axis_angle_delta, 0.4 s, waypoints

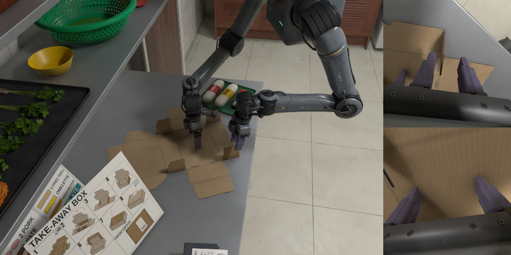R 434 59 15, 0 0 -100, -10 100 0, 94. L 282 213 101, 14 1 -99, -9 100 0, 40. Base. Camera 577 1242 1155, -8 -74 -67, -99 15 -5

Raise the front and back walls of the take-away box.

right position: -0.1 -0.2 -1.5; rotation: -0.04 -0.93 -0.37 0.3; gripper: 9.4
left position: 0.0 -0.1 -1.0; rotation: 0.19 -0.98 0.00 0.3; gripper: 3.0
base: 0.0 0.0 0.0
